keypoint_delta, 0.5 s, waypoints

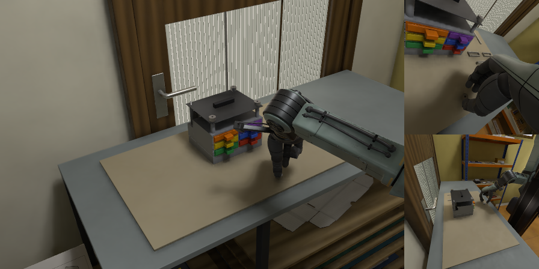R 165 605 796, 0 100 1, 32 -1 95, 27, tips 20 33 149, 31 79 150, 8 79 150, -13 48 80. Base. Camera 654, -3 53 85, 100 6 0

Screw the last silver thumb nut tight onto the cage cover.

R500524500499500496502500504t500500500i500500500m500500500r500500499 B500500500
